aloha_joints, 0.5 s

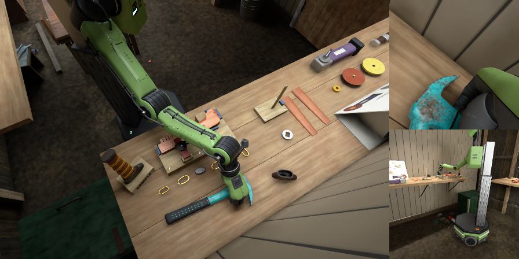R joints 47 26 51 -72 27, 654 -470 836, -8 -1 -100, 73 -68 -5, 25, tips 17 26 124, 16 66 125, 4 66 125, -12 64 121. Torso joints 654. Base. Camera 565 -638 1623, -14 41 -90, 95 31 -1
[0.823, 0.458, 0.890, -1.249, 0.463, 0.26, 0.017, 0.026, 0.124, 0.016, 0.066, 0.125, 0.004, 0.066, 0.125, -0.012, 0.064, 0.121, 0.654, 0.000, 0.000, 0.000]

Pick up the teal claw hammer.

[0.844, 0.473, 0.973, -1.353, 0.452, 0.11, 0.018, 0.068, 0.104, 0.020, 0.039, 0.114, 0.005, 0.052, 0.120, -0.012, 0.058, 0.119, 0.655, 0.000, 0.000, 0.000]
